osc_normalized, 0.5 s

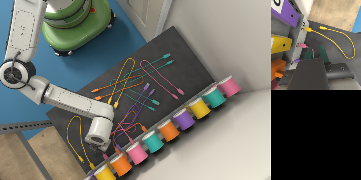R 902 -273 82, 20 -40 -90, -89 -45 0, 27. Base. Camera 877 -49 1124, -8 6 -100, 58 81 0

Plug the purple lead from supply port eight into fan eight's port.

[-0.081, 0.144, 0.005, 0.061, 0.027, -0.549, 0.43, 0.000, 0.000, 0.000]
